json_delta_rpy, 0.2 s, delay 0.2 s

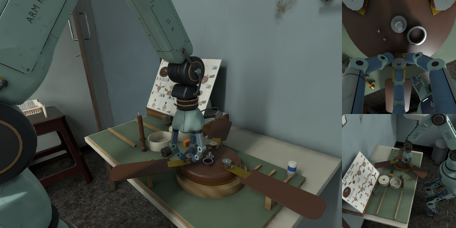R 377 -76 858, -1 0 -100, -95 -31 1, 24, tips 0 -20 146, 16 10 147, -18 10 147. Base. Camera -77 -395 1198, 72 60 -35, 62 -78 -8

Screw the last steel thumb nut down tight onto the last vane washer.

{"arm": {"position": {"x": 0.4, "y": 0.2, "z": 0.0}, "rotation": {"roll": 0.1, "pitch": -0.1, "yaw": 23.6}, "grip": 0.19, "index": {"index_x": 1.5, "index_y": 0.9, "index_z": 0.1}}}
